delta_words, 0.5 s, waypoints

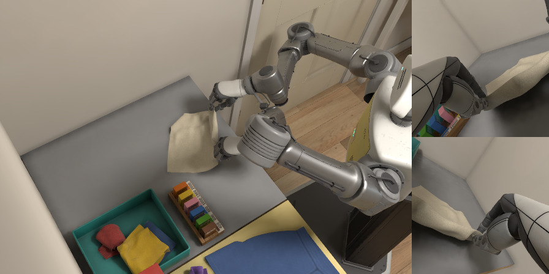R 112 1423 997, -37 93 -1, -93 -37 -2, 0, tips 18 44 133, 17 60 134, 7 48 68, -11 47 60. L 126 1417 797, -37 93 1, 93 37 -3, 0, tips 18 -44 133, 18 -58 134, 7 -48 68, -11 -46 60. Base. Camera 1504, 5 85 52, 100 -6 0

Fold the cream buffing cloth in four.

R right 11 up 60 away 16 tipaway 1 ccw 6 tipright 8t501517493i503483493m500500501r500499500 L right 30 up 66 away 19 tipaway 1 ccw 6 tipright 9t501485494i502515493m500500500r500501500 B500500500
